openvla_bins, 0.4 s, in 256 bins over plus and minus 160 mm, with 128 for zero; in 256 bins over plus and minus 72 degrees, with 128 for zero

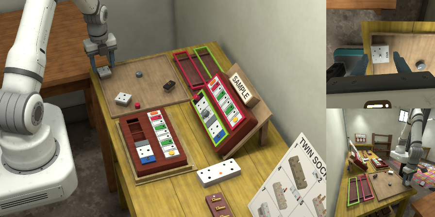R -220 -155 2002, 5 75 65, 92 -28 25, 59. Base. Camera 1225, -6 -76 -65

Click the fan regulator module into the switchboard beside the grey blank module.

128 133 132 129 128 128 44 128 128 128
